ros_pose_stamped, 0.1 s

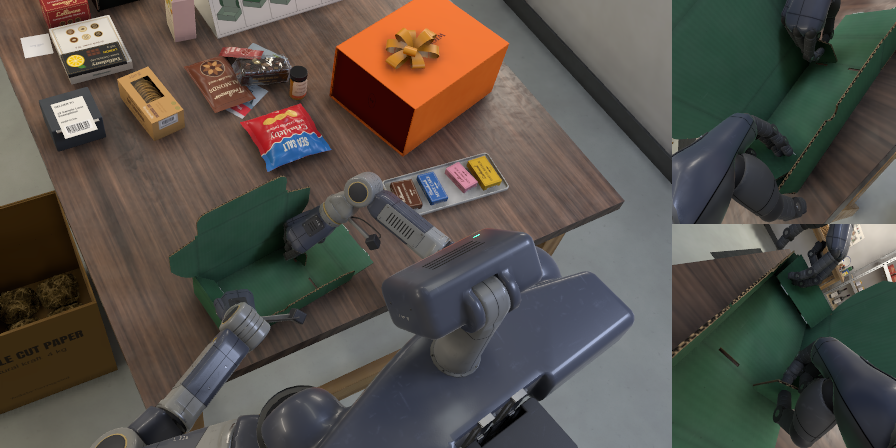R 533 -128 32, 30 5 -95, 0 100 5, 0, tips 16 37 105, 19 51 107, 7 45 62, -10 43 56, -22 42 51. L 433 76 59, -2 1 -100, -91 42 2, 53, tips 13 -4 124, 23 -68 125, 7 -77 128, -10 -40 66, -22 -39 60. Base. Camera -179 476 1496, 41 -41 -82, -60 -80 10
right_pose: {position: {x: 0.5333, y: -0.1280, z: 0.0319}, orientation: {x: 0.002, y: 0.989, z: 0.023, w: 0.149}}
right_gripper: {position: 0.0000}
right_thumb: {thumb_x: 0.0161, thumb_y: 0.0369, thumb_z: 0.1054}
right_index: {index_x: 0.0193, index_y: 0.0506, index_z: 0.1075}
right_middle: {middle_x: 0.0066, middle_y: 0.0450, middle_z: 0.0616}
right_ring: {ring_x: -0.0101, ring_y: 0.0430, ring_z: 0.0560}
right_little: {little_x: -0.0220, little_y: 0.0417, little_z: 0.0512}
left_pose: {position: {x: 0.4331, y: 0.0759, z: 0.0593}, orientation: {x: 0.540, y: -0.842, z: -0.010, w: 0.006}}
left_gripper: {position: 0.0534}
left_thumb: {thumb_x: 0.0132, thumb_y: -0.0043, thumb_z: 0.1242}
left_index: {index_x: 0.0229, index_y: -0.0679, index_z: 0.1251}
left_middle: {middle_x: 0.0070, middle_y: -0.0775, middle_z: 0.1282}
left_ring: {ring_x: -0.0098, ring_y: -0.0400, ring_z: 0.0664}
left_little: {little_x: -0.0215, little_y: -0.0392, little_z: 0.0596}
base: {forward: 0.0000, left: 0.0000, turn_left: 0.000}

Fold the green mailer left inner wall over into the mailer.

right_pose: {position: {x: 0.5332, y: -0.1273, z: 0.0246}, orientation: {x: 0.001, y: 0.989, z: 0.021, w: 0.145}}
right_thumb: {thumb_x: 0.0208, thumb_y: 0.0591, thumb_z: 0.0907}
right_index: {index_x: 0.0244, index_y: 0.0301, index_z: 0.0896}
right_middle: {middle_x: 0.0065, middle_y: 0.0447, middle_z: 0.0626}
right_ring: {ring_x: -0.0102, ring_y: 0.0433, ring_z: 0.0558}
right_little: {little_x: -0.0217, little_y: 0.0418, little_z: 0.0513}
left_pose: {position: {x: 0.4297, y: 0.0830, z: 0.0578}, orientation: {x: 0.441, y: -0.897, z: -0.011, w: 0.005}}
left_gripper: {position: 0.0511}
left_thumb: {thumb_x: 0.0132, thumb_y: -0.0045, thumb_z: 0.1243}
left_index: {index_x: 0.0229, index_y: -0.0678, index_z: 0.1250}
left_middle: {middle_x: 0.0063, middle_y: -0.0746, middle_z: 0.1278}
left_ring: {ring_x: -0.0098, ring_y: -0.0400, ring_z: 0.0669}
left_little: {little_x: -0.0210, little_y: -0.0392, little_z: 0.0601}
